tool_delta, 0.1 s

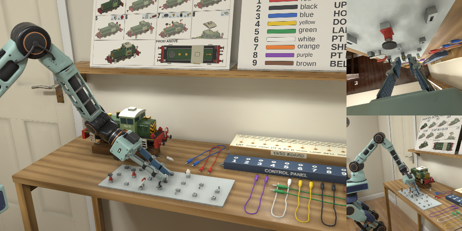R -66 538 1053, 76 57 -32, 38 1 93, 25. Base. Camera 1376, -2 31 95, 100 5 0

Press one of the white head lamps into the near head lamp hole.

R500500500500500500475 B500500500
